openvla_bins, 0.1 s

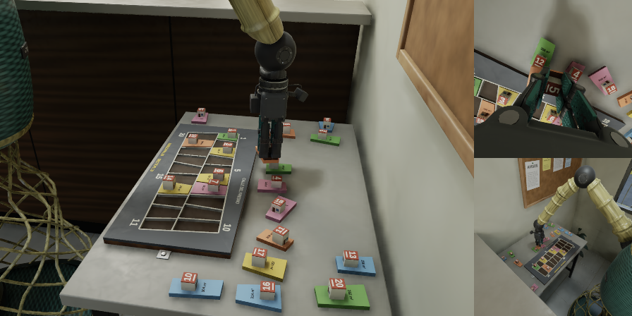R 77 -26 979, -2 87 49, 5 49 -87, 23. Base. Camera 541, 1 -87 -49

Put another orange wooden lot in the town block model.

117 127 128 129 98 110 0 128 128 128
